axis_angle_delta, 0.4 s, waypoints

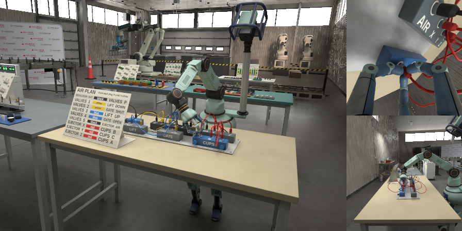R 566 87 72, 0 66 -76, 0 76 66, 10, tips 0 -10 130, 13 6 132, -13 6 132. Base. Camera 1827 477 510, -88 -39 -25, -41 91 3

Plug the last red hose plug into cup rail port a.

position: 0.0 0.0 0.0; rotation: -0.48 0.82 0.31 0.2; gripper: 0.0; thumb: 0.0 0.1 0.0; index: -0.6 -0.3 -0.3; middle: 0.6 -0.3 -0.4
base: 0.1 0.1 0.0
